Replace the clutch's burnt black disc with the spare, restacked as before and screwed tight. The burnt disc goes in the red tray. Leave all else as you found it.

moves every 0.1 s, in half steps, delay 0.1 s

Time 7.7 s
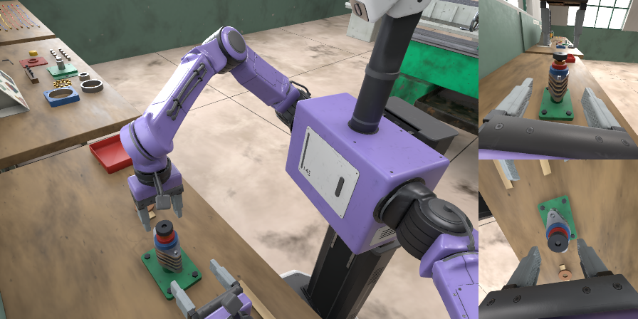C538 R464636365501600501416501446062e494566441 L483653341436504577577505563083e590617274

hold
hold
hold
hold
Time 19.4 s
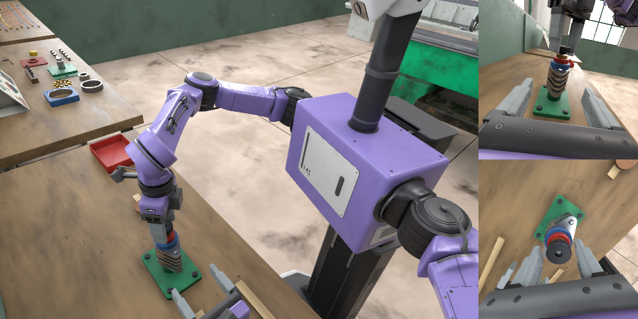C538 R464643365500600500532500595054e478594447 L483655342436500577577500564083e589618274

R500498500500670500500
R498498502500670502500e521446497
R500498502500670502500
R500500502500668500500e523448491
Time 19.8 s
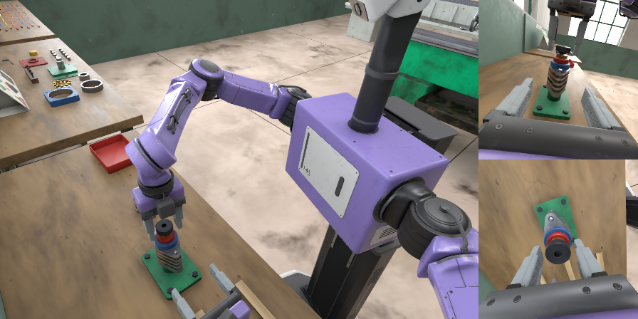C538 R464643365500600500594500534054e481585447 L483655342436500577577500564083e589618274

R500500502500668500500
R498500500500670500500e530448486
R498500500500670500500
R500500500500670500500e535450480
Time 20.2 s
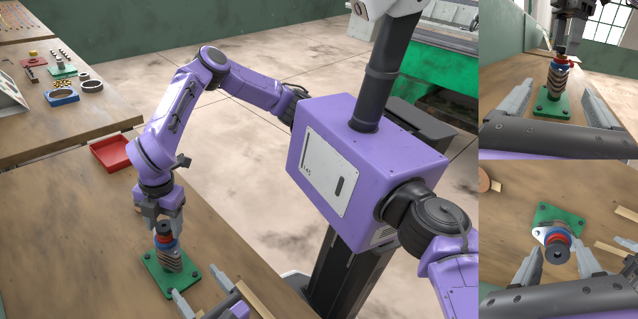C538 R464644365500600500586500448054e486577445 L483655342436500577577500564083e589618274

R500498502500668500500
R500498502500668502500e541452477
R500498502500670502500
R500500500500670502500e546456470
